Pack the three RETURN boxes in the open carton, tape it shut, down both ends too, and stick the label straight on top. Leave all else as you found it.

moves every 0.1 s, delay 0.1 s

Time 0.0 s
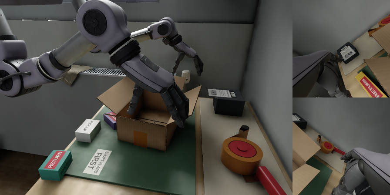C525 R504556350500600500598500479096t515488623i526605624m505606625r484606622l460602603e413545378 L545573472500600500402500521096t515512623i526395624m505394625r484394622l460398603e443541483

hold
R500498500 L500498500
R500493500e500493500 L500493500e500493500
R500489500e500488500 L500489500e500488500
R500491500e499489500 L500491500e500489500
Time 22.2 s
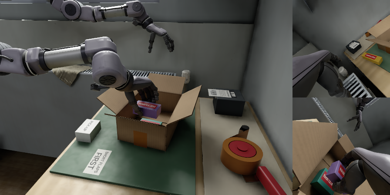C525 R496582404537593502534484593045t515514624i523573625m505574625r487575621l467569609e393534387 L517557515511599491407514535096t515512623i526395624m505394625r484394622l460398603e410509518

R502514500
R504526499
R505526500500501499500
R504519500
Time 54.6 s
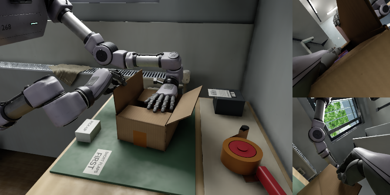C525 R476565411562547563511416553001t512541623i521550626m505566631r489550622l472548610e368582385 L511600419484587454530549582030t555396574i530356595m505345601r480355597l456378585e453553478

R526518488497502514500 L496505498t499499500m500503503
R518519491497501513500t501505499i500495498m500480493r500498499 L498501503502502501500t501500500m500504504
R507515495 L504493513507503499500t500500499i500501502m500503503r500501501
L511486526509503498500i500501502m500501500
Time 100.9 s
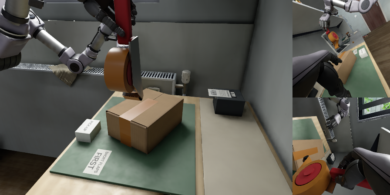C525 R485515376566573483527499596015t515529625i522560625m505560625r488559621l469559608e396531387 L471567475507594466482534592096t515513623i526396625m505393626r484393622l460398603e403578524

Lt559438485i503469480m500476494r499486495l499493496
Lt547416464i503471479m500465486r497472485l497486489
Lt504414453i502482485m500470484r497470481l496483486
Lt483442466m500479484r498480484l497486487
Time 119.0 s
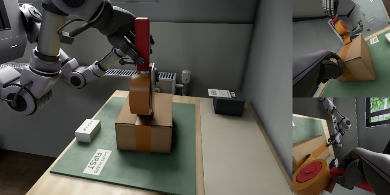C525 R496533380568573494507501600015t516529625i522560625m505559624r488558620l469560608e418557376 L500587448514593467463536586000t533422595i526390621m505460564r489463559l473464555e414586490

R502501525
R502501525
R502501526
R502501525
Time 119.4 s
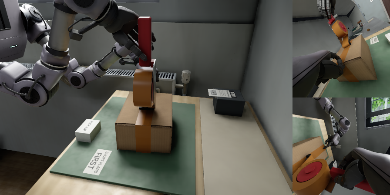C525 R497533391568573494507501600015t516529625i522560625m505558624r488557620l469560608e419556387 L500587448514593467463536586000t533422595i526390621m505460564r489463559l473464555e414586490

R502501525
R501501523
R500501515
hold
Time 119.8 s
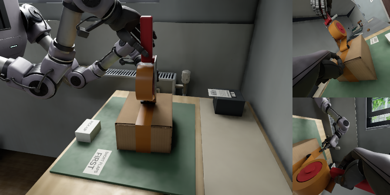C525 R498533401568573494507501600015t516529625i522560625m505558624r488557620l469560608e418555398 L500587448514593467463536586000t533422595i526390621m505460564r489463559l473464555e414586490

Rt501540482m500489495r500497499
hold
R500497501 L499503502
R500484499501500500500 L499491502
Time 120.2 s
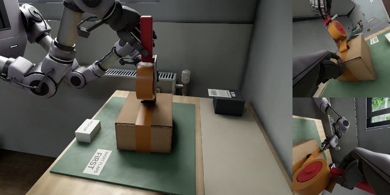C525 R498533402568573494507501600015t516528625i522560625m505558624r488557620l469560608e418555399 L500587448514593467463536586000t533422595i526390621m505460564r489463559l473464555e414586490

R499469495504500499500 L499477503
R498460483507500499500 L500470507
R498460471509500499500 L501472514i501493498
R497463463510500499500 L500477521i501490497
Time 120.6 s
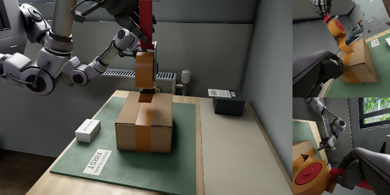C525 R498520397568573500507493599015t515529625i522559625m505559624r488558621l469560608e422549392 L499578451514594468462535586000t533422595i525402625m505460564r489463559l473464555e417584491

R495469463509500499500 L499483525i501490497
R496481476505500499500 L499490518
hold
hold
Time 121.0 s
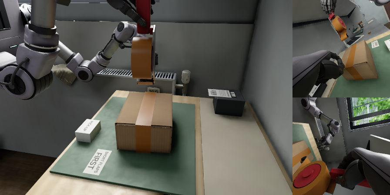C525 R496510385569572508507483598016t514529625i522559625m505559625r488559621l469560608e423543373 L499572458514594469462534586000t533422595i526391622m505460564r489463559l473464555e420581501

hold
R500499499
hold
Lt500501502m500500501
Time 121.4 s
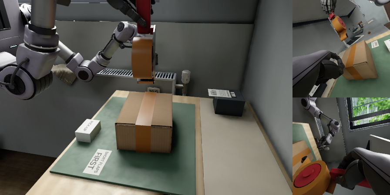C525 R496510385569572508507483598016t514529625i522559625m505559625r488559621l469560608e423543373 L499572459514594469462534586000t533422595i526390622m505460564r489463559l473464555e420581501

Rt505540481i498480491r500494498 Lt498515515i500501501m500501512
Lt493546531i500502502m500490540r500499502l500500501
Lt488574528i500504503m500459557r500499504l500500502
Lt485567515m500436546r500498506l500499504
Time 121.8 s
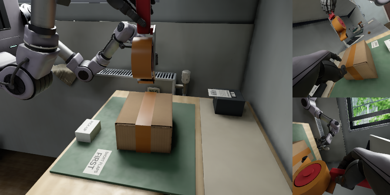C525 R496510385569572507507483598016t515529625i522559625m505559625r488559621l469560608e423543373 L499572459514594469462534586009t530449619i526391623m505459592r489462560l473464555e420581501

Lt488548499m500444521r500498506l500499504
Lt493524495m500469502
Lm500489499
hold
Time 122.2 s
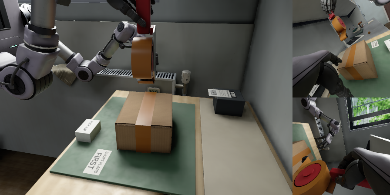C525 R496510385569572507507483598016t515529625i522559625m505559625r488559621l469560608e423543373 L499572459514594469462534586096t516510624i526396625m505396625r489460566l473463559e420581501

hold
hold
B503495505
B509486515
B517474526
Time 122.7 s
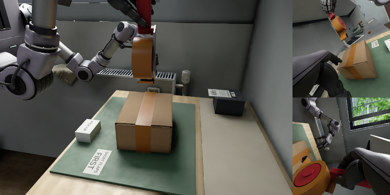C525 R497510386569572508506483598016t515529625i522559625m505559625r488559621l469560608e423543372 L499572459514594469462534586096t515512623i526396625m505394625r489460566l473463559e420581500

B524464536
B530457544
B534451551
Rt505540482m500489495r500494497 B535450552
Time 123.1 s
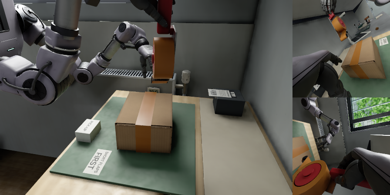C525 R511510386567572516495483598015t515529625i522559625m505559625r488559621l469560608e437543365 L504572459517594470452534581096t515512623i526396625m505394625r489460566l473463559e421581492

B536450552
B535451551
B530457545
B525463538
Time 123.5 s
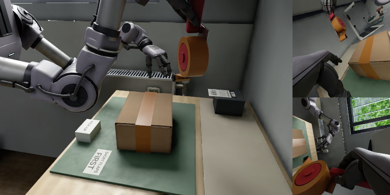C525 R530510389564572526480483596016t515529625i522559625m505559625r488558620l469560608e460543357 L512572460522594473440535572096t515512623i526396625m505394625r489460566l473463559e424581480

B519472529
B512483518
B505493508
hold
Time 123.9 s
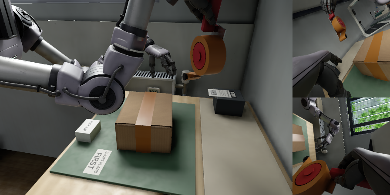C525 R539509391562572531472483594016t515529625i522559625m505559625r488558620l469560608e474543354 L516572461524594475434534567096t515512623i526396625m505394625r489460566l473463559e427581473

hold
hold
hold
hold
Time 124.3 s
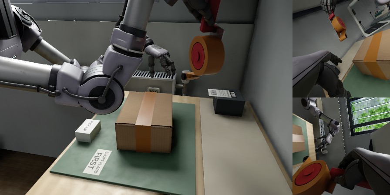C525 R539510392562572531472483594016t515529625i522559625m505559625r488558620l469560608e474543354 L515572462524594475434534567096t515512623i526396625m505394625r489460566l473463559e427581473

hold
hold
hold
hold
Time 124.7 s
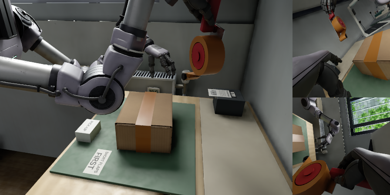C525 R539510392562572531472483594016t515529625i522559625m505559625r488558620l469560608e474543354 L515572462524594475434534567096t515512623i526396625m505394625r489460566l473463559e427581473

hold
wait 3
R505509494503505505500 L512505499497495494500t500493502i500502501m500502500
R510519488506510510500 L524510497494490489500t500490502i499506501m500505500
R511523485507511512500 L528514496493489487500t500487501i499509501m500508500
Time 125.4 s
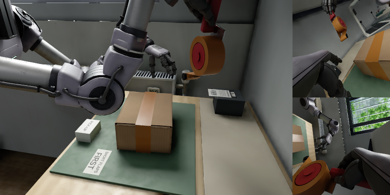C525 R540511391561573531475480595016t515529625i522559625m505559625r488558620l469560608e474544353 L518572462528593474434538565096t515511623i526396625m505394625r489460566l473463559e426582473

R511522485507511513500 L529514495493489487500t500488500i499510500m500510500
R512522486507512513500 L530513497493488486500t500491500i499509500m500511500
R512522486507512512500 L529513496493488486500t500491500i499509500m500511500
R511522486507512512500 L528514496493488486500t500490500i499510500m500511500
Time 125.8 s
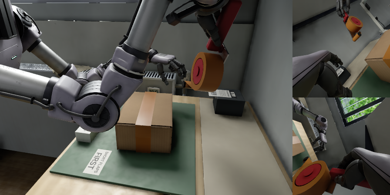C525 R544522385551581529497468595016t515529625i522559625m505559625r488558620l469560608e472551347 L531578460549582471433557549074t515496625i525408626m505405625r489460566l473463559e423586466

R512523485507512512500 L529514496493488486500t500489500i499509500m500511500
R512522486508511512500 L529513495493488486500t500490500i499509500m500511500
R512521486508511512500t503540481i499481491 L529513495493488487500t500491500i499509500m500511500
R511522485507512512500 L529514495493488487500t500498500i500505500m500505500
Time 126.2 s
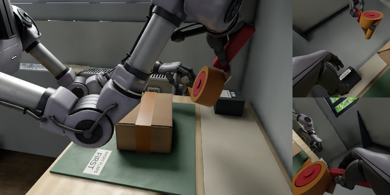C525 R549533378541586531520459589016t515528625i522559625m505559625r488558620l469560608e470557341 L544583458569567473440574530049t515484625i523420626m505419625r489460566l473463559e422589459

R512523485507512512500 L529513495493489487500t500498500i499506500m500505500
R512523486507512513500 L525512496494490488500t500498499i500504499m500502499r500500499
R512522486507511513500 L519509497496492491500t500489497i499508498m500506498r500500498l500499498
R512523485508512513500 L511506499498495495500t500498500i500501500m500502500r500500499l500499500
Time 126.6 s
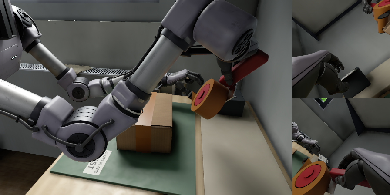C525 R553542373532589533540456580016t514528625i522559625m505559625r488559620l469560608e468561336 L555587456582553478449585515038t515480625i523427626m505426625r489460566l473463559e425587455

R511523485508512512500 Lt500496500i500502500m500502500
R511522485507511512500 Lt500504501i500497500m500499501r500500501l500500501
R511522485507511512500 Li500498500
R512522485507512512500
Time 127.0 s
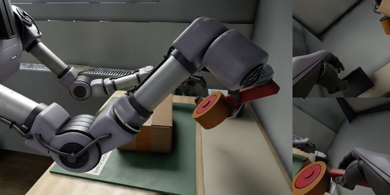C525 R558554366520590539564458564016t514528625i522559625m505559625r488559620l469560608e466563332 L559589456587547482454588510029t515475624i522431625m505429625r489460565l473462559e427586455

R512523485507512512500
R512523485508511513500
R512523485508512513500t506540481i499481492
R512523485508512513500
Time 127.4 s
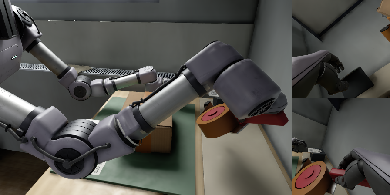C525 R563564360510588547581465547016t514528625i522559625m505559625r488559620l469560608e465564329 L559589456586547482454588510033t515477624i523428625m505429625r489460566l473462559e427586455

R511523485507512512500
R511523485507512512500
R511523485508511513500
R512523485508511513500
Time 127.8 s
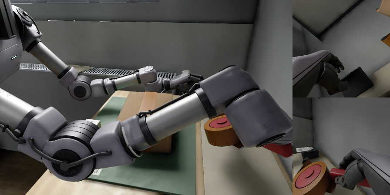C525 R567575353504584555593478528016t514528625i522559625m505559625r488559620l469560608e466563327 L559589456586547482454588510033t515477624i523428625m505429625r489460566l473462559e427586455

R512522484507512512500
R511524484507512512500
R510522486507511512500
R506512491505507507500
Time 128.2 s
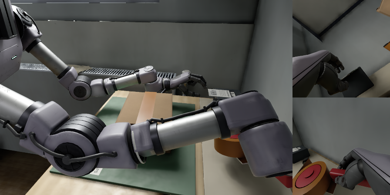C525 R571584348499578562599492512016t514529625i522559625m505559625r488559620l469560608e468558326 L559589456587547482454588510033t515477624i523428625m505429625r489460566l473462559e427586455

R503503497
hold
hold
R501507500501500501500 L506500499
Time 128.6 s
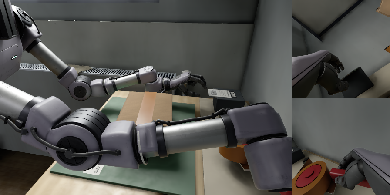C525 R573589345498575566600500503016t514528625i522559625m505559625r488559620l469560608e470555326 L559589456586547482454588510033t515477624i523428625m505429625r489460566l473462559e427586455

R501515499 L511501498
R501517499 L513501498
R500515500 L512501498
R500512500t507540481m500490496 L512501497
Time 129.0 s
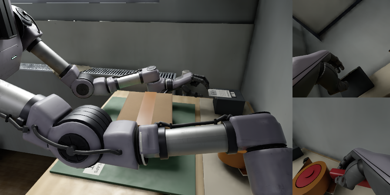C525 R573595345498575567600500503016t514528625i522559625m505559625r488559620l469560608e471554327 L563590455587547482454588510033t515477624i523428625m505429625r489460566l473462559e430583456

R500511500 L512500497
R501508500 L512500498
R500507501 L511500499
R500504501 L507500500
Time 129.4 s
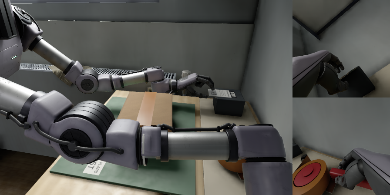C525 R573600345498574567600500503016t515529625i522559625m505559625r488559621l469560608e472552327 L568590454587547482454588510033t515477624i523428625m505429625r489460566l473462559e436578458

hold
L500500500
hold
hold
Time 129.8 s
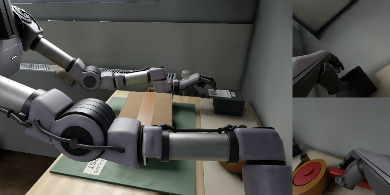C525 R573601345498574567600500503016t515529625i522559625m505560625r488559621l469560608e472551327 L569590454586547482454588510033t515477624i523428625m505429625r489460566l473462559e437575459

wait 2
Rt503522494i499490497m500494498r500497499 Lt500497500i500503500m500503500
Rt499500500i500499500m500499500r500499500 Lt500496500i500505500m500505500
Rt500499500i500501500m500501500r500501500l500501500 Lt500496500
Lt500496500i500505500m500505500
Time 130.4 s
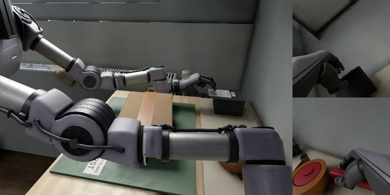C525 R573601345498574567600500503018t515526625i522560625m505560625r488559621l469560608e472551327 L569590454586547482454588510027t515474624i522432625m505432625r489460566l473462559e437575458

R500500500t501501500i500501500m500501500r500502500l500502500 Li500505500m500505500
Rt501500500i500501500m500501500r500502500l500502500 Lt500497500i500505500m500505500
Rt501496499i500505500m500505500r500505500l499505500 Lt500497500i500505500m500505500
Rt500495499i501509500m500508500r499509501l498509501 Lt500496500i500505500m500505500
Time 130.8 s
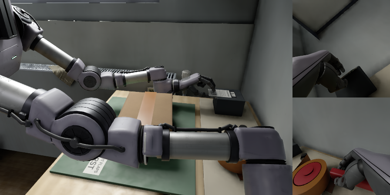C525 R573601345497574567600500503021t515525625i522562625m505562625r488562621l469562609e472551327 L569590454586547482454588510018t515471624i522438625m505438625r489460566l473462559e437575458

Rt500493499i501511500m500511500r499512501l498512501 Li500505500m500505500
Rt500493500i501511500m500511500r499512501l498511500 Lt499496500i499505500m500505500
Rt500496500i501506500r499507500 Lt499496500i499505500m500505500
Ri500503500 Lt500496500i499506500m500505500
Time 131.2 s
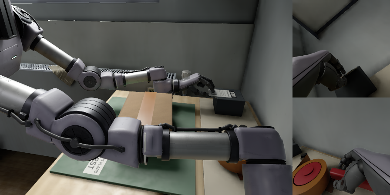C525 R573601345497574567600500503042t515518624i523575625m505574625r487575622l466575609e472551327 L569590454586547482454588510007t515467624i521444626m505444625r489460566l473462559e437575458

Rl500501500 Lt500496500m500504500
Lt500496500m500500499
Lt500499500i500503499m500502499
Lt501495498i500505498m500504498r500500499l500500499
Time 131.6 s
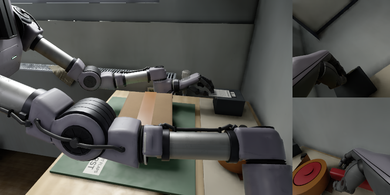C525 R573601345497574567600500503044t515517624i523576625m505576625r487577622l466577609e472551327 L569590454587547482454588510001t515464625i521447626m505447625r489460566l473462559e437575458

Lt501492497i500506498m500505498r500500497l500500497
hold
Lr500500497
Lr500500497l500500498
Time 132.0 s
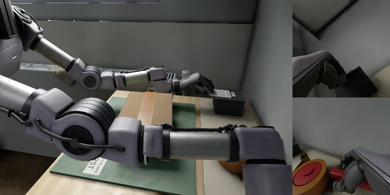C525 R573601345497574567600500503044t515517624i523576625m505576625r487577622l466577609e472551327 L569589454587547482455589510000t515462624i521448626m505448625r489460563l473462557e437575458

Ll500500498
R499501500 Lr500500497l500500498
Lr500499497l500499498
hold
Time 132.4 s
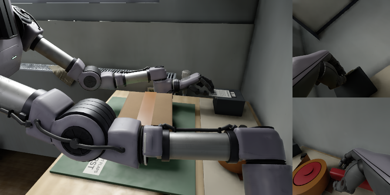C525 R573601345497574567600500503044t515517624i523576625m505576625r487577622l466577609e472551327 L569589454587546482455589510000t515462624i521448626m505448625r489460560l473462554e437575458

Lr500499498l500499498
hold
R500498500 L499500500r500499498l500499498
R500488500 L499492500500500502500
R499476499 L498481500500500503500
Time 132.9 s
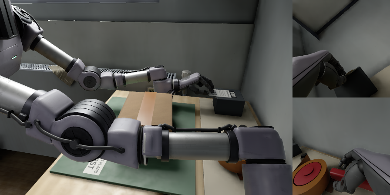C525 R573600345497574567600500503044t515517624i523576625m505576625r487577622l466577609e472552327 L569589454586547482454588510000t515462624i521448626m505448625r488458557l472460552e437576458

R499471499 L496473500501500504500
R499469500 L493469501501500505500
R497475507498496498500 L490467502501500506500
R493483516495489494500 L486466503502499507500
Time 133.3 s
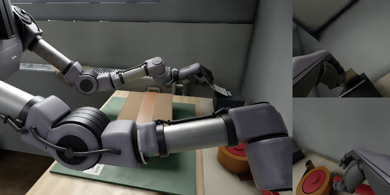C525 R573587345498575567600500504044t515517624i523576625m505576625r487577622l466577609e470555326 L567577454583553482449585511000t515461623i521449625m505449624r488458556l472460551e436578452

R490490524493485492500 L480469505502499507500
R489492524492485492500 L475473506501499506500
R488491524492485492500 L471477506501499505500i500505498m500503499r500499500
R489491523493484492500 L469481506501500504500
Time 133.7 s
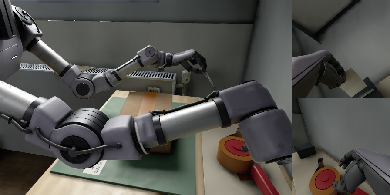C525 R569583354493582557596490525044t515517624i523576625m505576625r487577622l466577609e469557329 L557564456578561484440579512000t515461623i521449625m505449624r488458556l472460551e433580448

R489491523493484492500 L467485507
R489490524492484492500 L465489508500500502500
R488491525492484492500 L473494506
R488491525492484492500 L488498502
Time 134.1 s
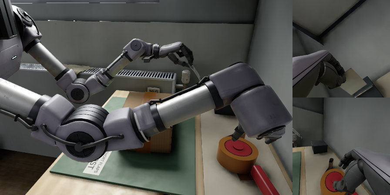C525 R564579364492589545586483549044t515517624i523576625m505576625r487577622l466577609e469558334 L543558459575564485437577513000t515461623i521450625m505450625r488457556l472460551e427586448

R489491523492485492500 L499500500
R490490523492485492500
R489491524493484492500
R488491524493484492500
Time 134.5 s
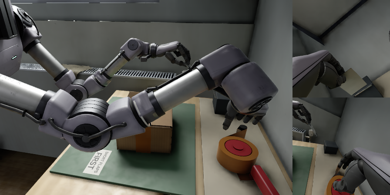C525 R559575374494595532570481569044t515517624i523576625m505576625r487577622l466577609e469558341 L541558459575564484437577513000t515461623i521450625m505450625r488457556l472460551e425587448

R488490524492485492500
R488491524492485492500
R488491524492484492500
R488491523492484492500
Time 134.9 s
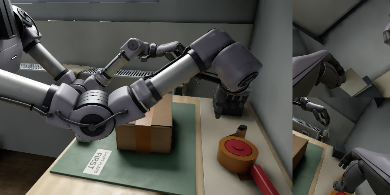C525 R554571384501598520549483586044t515517624i523576625m505576625r487577622l466577609e469557349 L541558459575564484437577513000t515461623i521450625m505450625r488457556l472460551e425587448

R491494517494489494500
R496497508
R499499501500499500500
hold
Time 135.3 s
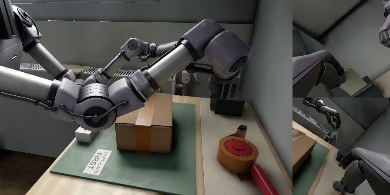C525 R551569390505599513536486592044t515517624i523576625m505576625r487577622l466577609e469556356 L541558460575564484437577513000t515461623i521450625m505450625r488457556l472460551e425587448

hold
hold
Rt501501500i500501500
Rt517509500i501512500m500506501r500501500
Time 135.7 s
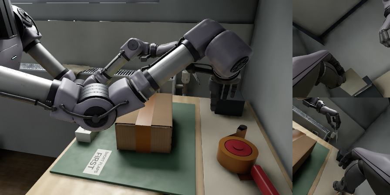C525 R551569389505599513536486592044t515517624i523576625m505576625r487577622l466577609e469555356 L541558460575564484437577513000t515461623i521450625m505450625r488457556l472460551e425587448

Rt543530492i503533495m500526502r499512501l499505500
Rt551551476i505550485m500551495r497531499l496517496
Rt533564460i506552474m500563480r495549489l493533487
Rt497561457i504534477m500548476r495549480l492536480
